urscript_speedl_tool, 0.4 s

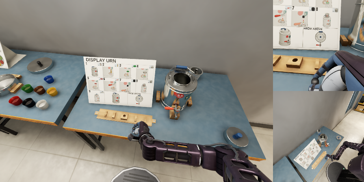R -13 637 249, -55 80 25, 41 0 91, 5, tips 12 25 105, 14 48 106, 6 37 55, -8 34 50, -18 33 45. Base. Camera 676, 0 78 63, 100 0 0

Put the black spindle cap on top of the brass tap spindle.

speedl(in_tool([-0.031, 0.131, -0.189, 0.01, 0.00, -0.01]), a=5)
rq_move(255)
set_thumb([0.002, -0.007, 0.002])
set_index([-0.001, 0.005, 0.001])
set_middle([0.000, 0.000, 0.002])
set_ring([-0.002, 0.002, -0.001])
set_little([0.000, 0.000, 0.000])
set_base([0.000, 0.000, 0.000])
